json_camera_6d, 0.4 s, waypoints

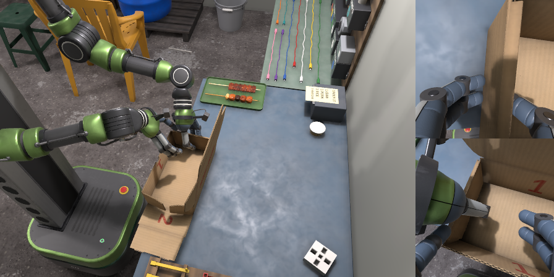R -107 3 1022, 61 44 66, 11 78 -62, 84, tips 0 -51 146, 12 50 146, -12 50 146. L -47 17 1109, 25 74 62, -30 67 -68, 9, tips 0 18 144, 12 -8 146, -12 -8 145. Base. Camera 1684, -4 -61 -79
{"right": {"position": [-0.107, 0.003, 1.022], "rotation": [0.782, -0.452, -0.429, 0.110, 0.778, -0.619], "gripper": 0.084, "thumb": [0.000, -0.051, 0.146], "index": [0.012, 0.050, 0.146], "middle": [-0.012, 0.050, 0.146]}, "left": {"position": [-0.047, 0.017, 1.109], "rotation": [0.922, 0.016, -0.387, -0.297, 0.672, -0.678], "gripper": 0.009, "thumb": [0.000, 0.018, 0.144], "index": [0.012, -0.008, 0.146], "middle": [-0.012, -0.008, 0.145]}, "base": [0.000, 0.000, 0.000]}

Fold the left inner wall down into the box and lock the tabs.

{"right": {"position": [-0.107, 0.003, 1.022], "rotation": [0.782, -0.452, -0.429, 0.110, 0.778, -0.619], "gripper": 0.084, "thumb": [0.000, -0.052, 0.146], "index": [0.012, 0.049, 0.147], "middle": [-0.012, 0.050, 0.146]}, "left": {"position": [-0.048, 0.015, 1.108], "rotation": [0.922, 0.016, -0.387, -0.297, 0.672, -0.678], "gripper": 0.000, "thumb": [0.000, 0.015, 0.143], "index": [0.012, -0.006, 0.145], "middle": [-0.012, -0.006, 0.144]}, "base": [0.000, 0.000, 0.000]}
